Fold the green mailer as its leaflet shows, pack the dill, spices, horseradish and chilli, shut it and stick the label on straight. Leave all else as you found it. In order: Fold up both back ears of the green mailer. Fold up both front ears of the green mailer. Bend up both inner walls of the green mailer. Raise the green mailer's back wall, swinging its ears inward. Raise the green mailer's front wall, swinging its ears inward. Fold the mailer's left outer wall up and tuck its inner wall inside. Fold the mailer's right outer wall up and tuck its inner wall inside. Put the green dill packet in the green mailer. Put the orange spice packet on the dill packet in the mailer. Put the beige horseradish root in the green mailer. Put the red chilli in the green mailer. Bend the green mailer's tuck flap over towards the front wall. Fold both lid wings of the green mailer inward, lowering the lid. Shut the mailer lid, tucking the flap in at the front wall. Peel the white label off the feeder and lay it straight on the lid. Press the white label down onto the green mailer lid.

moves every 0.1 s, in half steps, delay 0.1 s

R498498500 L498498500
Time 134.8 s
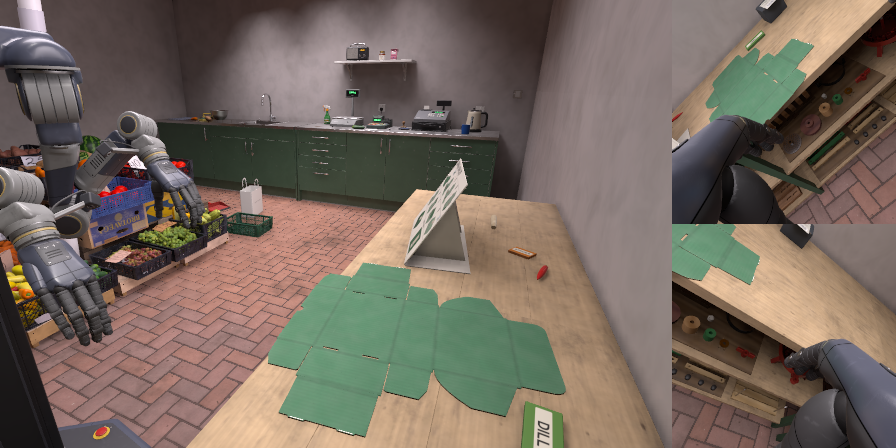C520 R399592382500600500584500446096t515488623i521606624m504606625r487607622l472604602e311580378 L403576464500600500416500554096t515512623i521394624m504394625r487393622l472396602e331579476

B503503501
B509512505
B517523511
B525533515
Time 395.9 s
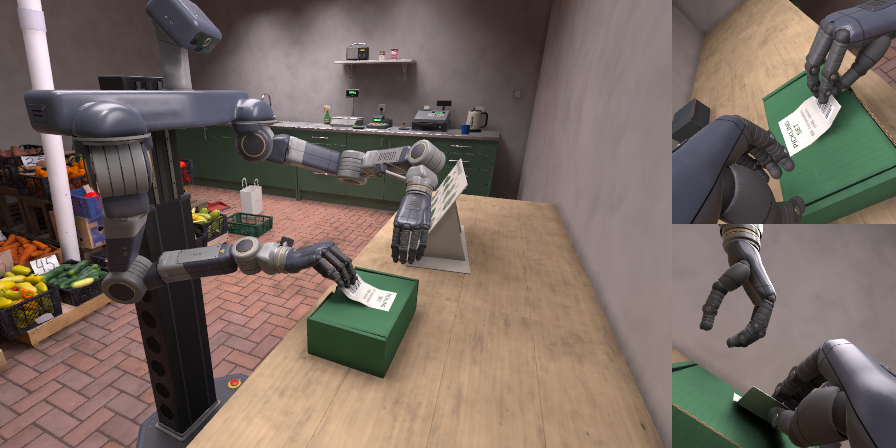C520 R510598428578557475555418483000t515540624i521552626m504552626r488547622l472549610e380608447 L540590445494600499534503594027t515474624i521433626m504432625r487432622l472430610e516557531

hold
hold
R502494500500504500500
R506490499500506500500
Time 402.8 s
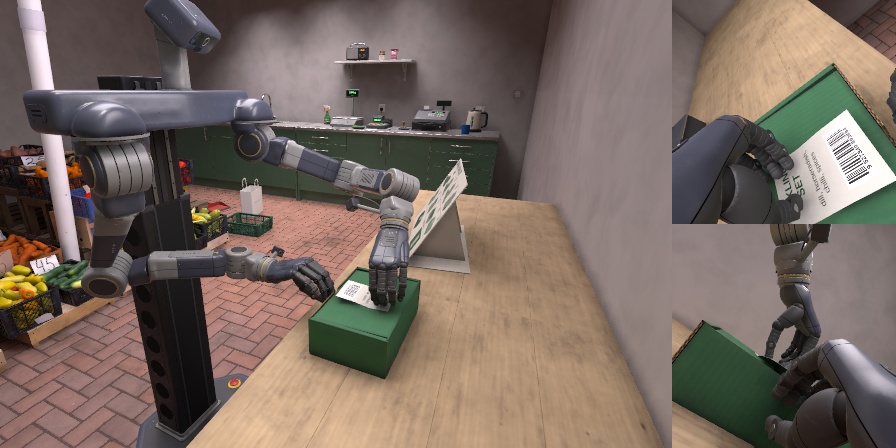C520 R497612437571561466555421474016t515531624i521562625m504562626r488563621l472565610e368604446 L527602421505600495533503594024t515471624i521431626m504433625r487432622l472430610e514563519

Lt501509502
Lt501510502
L500500500500500500500i500502500
Lt501511502
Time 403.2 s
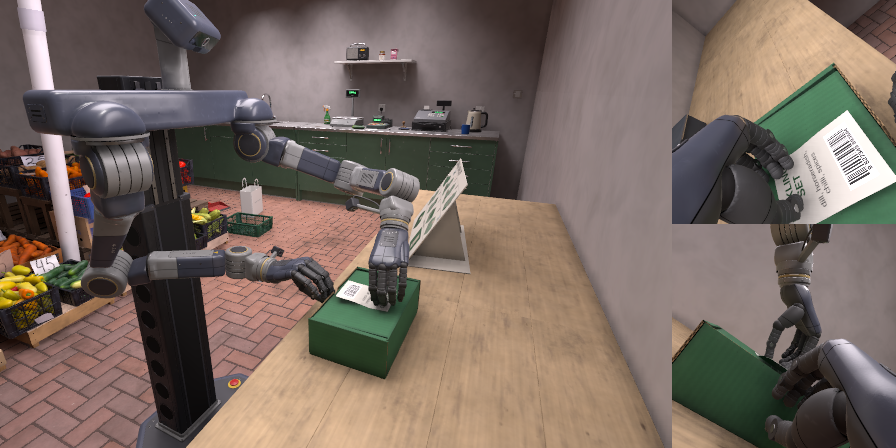C520 R497612437571561466555421474016t515531624i521562625m504562626r488563621l472565610e368604446 L527602421505600496533502594028t515474625i521431626m504433625r487432622l472430610e514563519

Lt501508501
Lt500505500
Lt500504500
R504500499 L490506508t500502500
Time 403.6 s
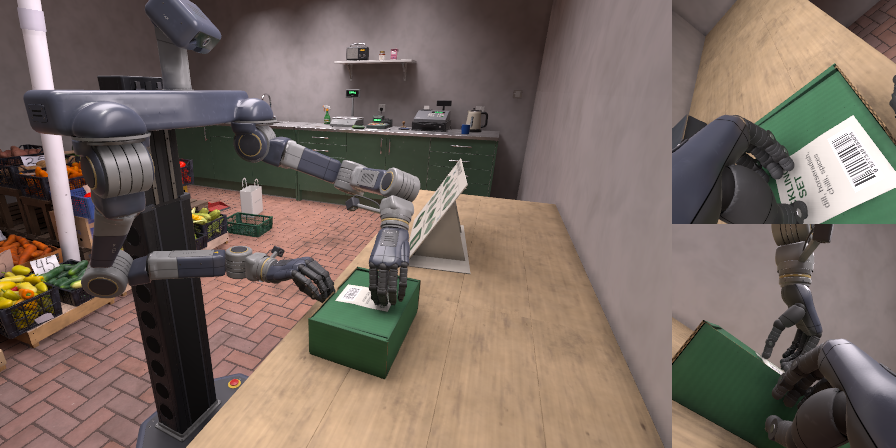C520 R497612437571561466555421474016t515531624i521562625m504562626r488563621l472565610e368604446 L527602421505600495533503594031t516478625i521432626m504433625r487432622l472430610e514563519

R515504495 L474514520t500501500
R517504495 L463518526t502500500
L457518527t505500500
L455516525t507500501
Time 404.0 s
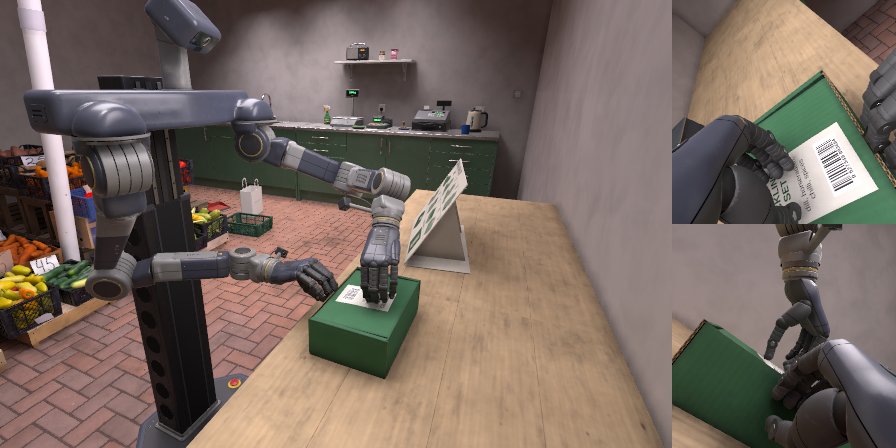C520 R499613437571561466555421474015t515531624i521562625m504561625r488563621l472565610e371605445 L521602425506600495533503594029t509476624i521432626m504433625r487432622l472430610e513566525

L455516523t509500501e493512525
L456516521t510500501e493510525
R500502498i500501500m500502500 L455516523t512500501e492514523
L464516518t511500501
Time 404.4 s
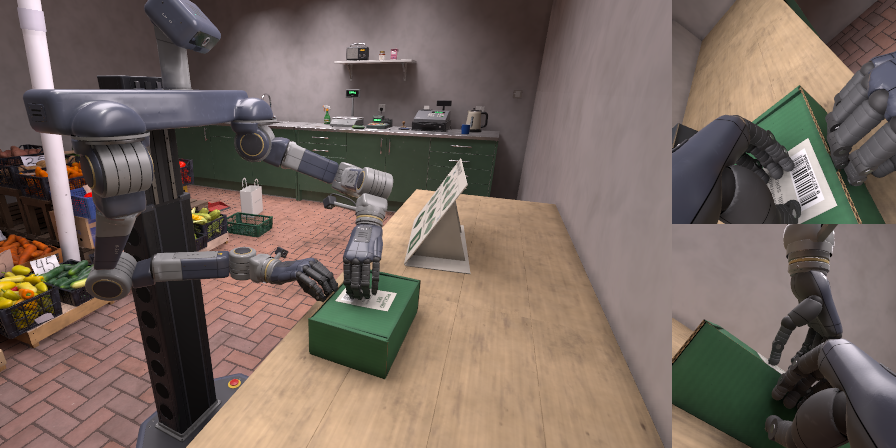C520 R499613437571561466555421474015t515531624i521562625m504561625r488563621l472565610e371605445 L512603428507600495533503594027t511474624i521433626m504433625r487432622l472430610e512567530

Rm499503501 L480516511t512501501i501500500
Lt512502501
hold
Lt510502501
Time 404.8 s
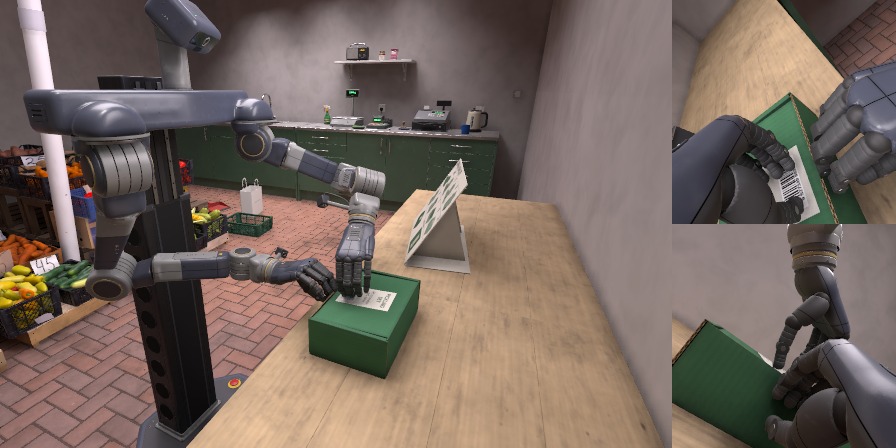C520 R499613437571561466555421474016t515531624i521562625m504562625r488563621l472565610e371605445 L511603429506600495533503594026t516473624i522433626m504433625r487432622l472430610e512567530

Li499500500
Rm500503502
hold
R494496499 L497498506t504502500
